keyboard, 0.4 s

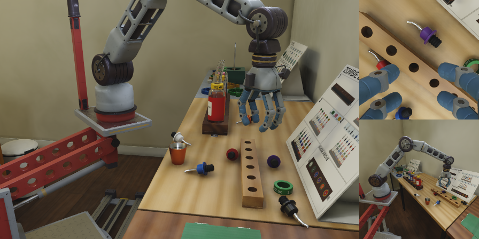R 210 265 774, 1 100 1, 51 1 -86, 42, tips 18 -29 147, 18 29 147, -18 29 147, -18 -29 147. Base. Camera 400, 0 31 95, 100 1 0

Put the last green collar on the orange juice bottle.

> d27 f41 s87 e19
